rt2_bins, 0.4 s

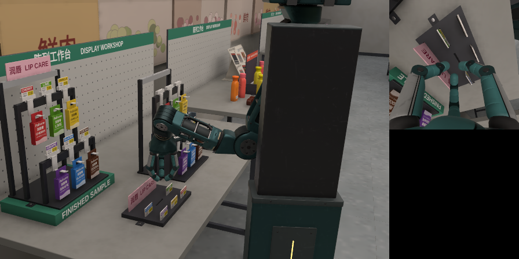R 150 385 104, 2 3 -100, -98 -18 -3, 22, tips 0 -20 152, 16 9 152, -16 9 152. Base. Camera -1119 249 700, 95 2 -32, 3 -100 3

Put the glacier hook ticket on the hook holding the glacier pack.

0 70 151 106 124 129 130 217 128 128 128 128 128 128 128 128 128 128 128 128
